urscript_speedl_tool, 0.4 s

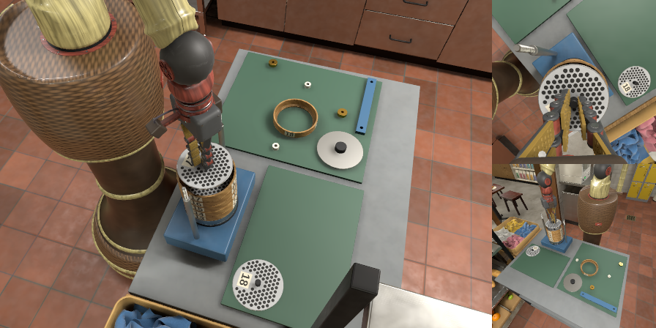R -90 701 465, 0 100 0, 63 0 -78, 11. Base. Camera 959, 0 84 54, 100 0 0

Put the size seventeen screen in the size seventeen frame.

speedl(in_tool([0.000, 0.001, 0.021, 0.00, 0.00, 0.00]), a=5)
rq_move(255)
set_base([0.000, 0.000, 0.000])
